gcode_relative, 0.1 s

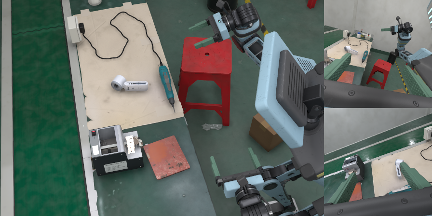R 434 -445 337, 94 -3 -34, -7 -99 -10, 92. L 468 80 327, -2 -100 -7, -100 1 4, 110. Camera 794 661 1416, -12 -60 -79, -97 23 -3

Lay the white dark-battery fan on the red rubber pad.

T1 G91 G1 X14.8 Y-5.1 Z-17.5 A0.0 B2.7 C-0.3 S88.0
